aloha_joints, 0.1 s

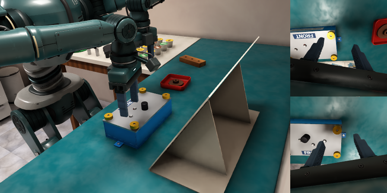R joints 97 32 -96 103 -84 87 56, 441 -102 146, -1 0 -100, 24 -97 -1, 67. L joints 104 41 -96 126 -80 86 -113, 342 122 170, 0 0 -100, 29 96 0, 65. Torso joints 412. Base. Camera 806 -548 487, -50 72 -49, 84 54 -7
[1.808, 0.718, -1.677, 2.196, -1.398, 1.507, -1.974, 0.59, 1.696, 0.561, -1.671, 1.790, -1.468, 1.514, 0.978, 0.61, 0.412, 0.000, 0.000, 0.000]

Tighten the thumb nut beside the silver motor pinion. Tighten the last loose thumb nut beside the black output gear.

[1.860, 0.867, -1.686, 2.274, -1.360, 1.535, -1.931, 0.91, 1.743, 0.619, -1.645, 1.861, -1.418, 1.556, 0.505, 0.93, 0.411, 0.000, 0.000, 0.000]
